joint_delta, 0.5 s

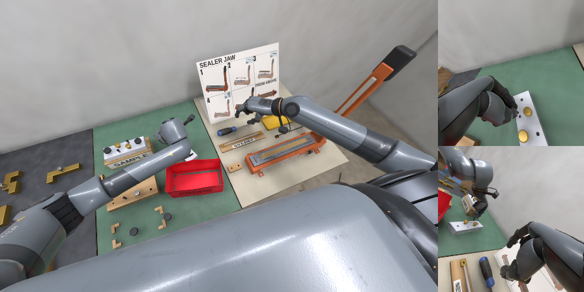R joints -7 65 -15 119 87 -29 -35, 509 -244 177, 27 28 -92, 63 67 39, 24, tips 16 19 123, 26 73 125, 6 44 75, -13 40 67. L joints 36 29 -69 95 11 -88 116, 546 67 79, 3 -12 -99, -74 -67 6, 0, tips 17 -42 123, 24 -53 124, 6 -55 124, -13 -42 59. Torso joints 800. Base. Camera 114 -19 717, 48 -14 -87, -28 -96 0

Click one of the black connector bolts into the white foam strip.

R500500500500499500501499t500500500i500500500m500500500r500500500 L496506514504521509489500t500498500i500501500m500502499r500501501 B500500500
